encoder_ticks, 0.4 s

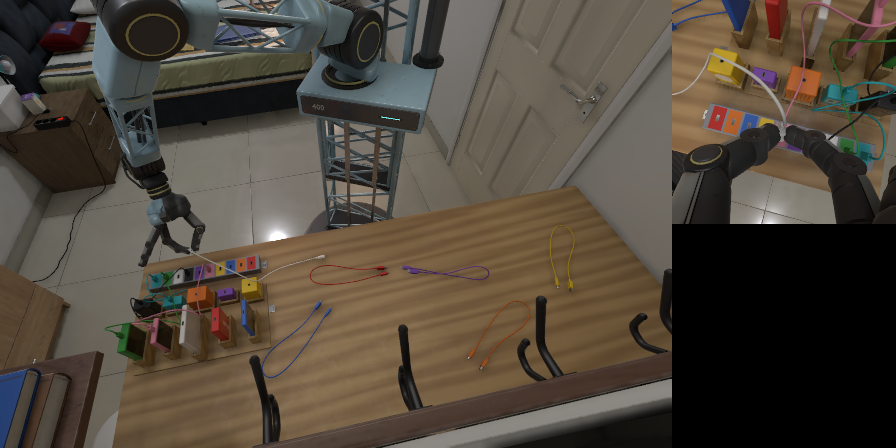R joints 25 63 -30 107 -95 -56 113, 558 -371 192, 36 33 -87, 65 -76 -2, 2, tips 0 -16 175, 30 126 155, 0 9 177, -30 126 155. Torso joints 727. Camera 904 253 1016, -54 -21 -81, -31 95 -4
2333,2760,1701,3267,967,1407,3333,2,0,-16,175,30,126,155,0,9,177,-30,126,155,727

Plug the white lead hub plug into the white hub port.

2476,2836,1773,3165,1098,1321,3373,0,0,14,158,30,126,156,0,-34,147,-30,127,155,726
